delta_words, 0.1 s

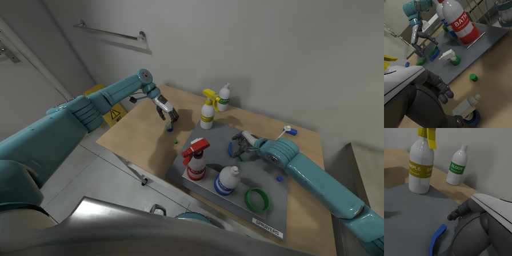R 197 519 302, -40 91 8, 19 0 98, 56, tips 15 -3 124, 15 95 127, 6 43 74. L -124 495 446, 0 100 0, -91 0 41, 35, tips 16 -22 124, 21 -72 125, 4 -72 125. Base. Camera 1397, 0 78 62, 100 0 0

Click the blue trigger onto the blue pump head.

R down 23 close 7t500507500i500503498m500500499 L down 23 tipaway 0 close 7t500496500i500504500m500505500
